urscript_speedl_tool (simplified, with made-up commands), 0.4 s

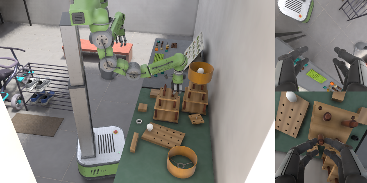R 277 987 1351, 0 100 0, -8 0 100, 15, tips 18 -15 147, 18 15 146, -18 15 147, -18 -15 146. L -148 963 2072, 0 100 0, -53 0 85, 69, tips 18 43 147, 18 -43 147, -18 -43 146, -18 43 147. Base. Camera 1228, 1 59 81, 100 -1 0

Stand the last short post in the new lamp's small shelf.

right: speedl(in_tool([0.000, 0.000, 0.000, 0.00, 0.00, 0.00]), a=5)
right: rq_move(164)
right: set_thumb([0.000, -0.053, 0.001])
right: set_index([0.000, 0.053, 0.001])
right: set_middle([0.000, 0.043, 0.000])
right: set_ring([0.000, -0.042, 0.000])
left: speedl(in_tool([0.000, 0.000, 0.000, 0.00, 0.00, 0.00]), a=5)
left: rq_move(114)
left: set_thumb([0.000, 0.000, 0.000])
left: set_index([0.000, 0.000, 0.000])
left: set_middle([0.000, 0.000, 0.000])
left: set_ring([0.000, 0.000, 0.000])
set_base([0.000, 0.000, 0.000])
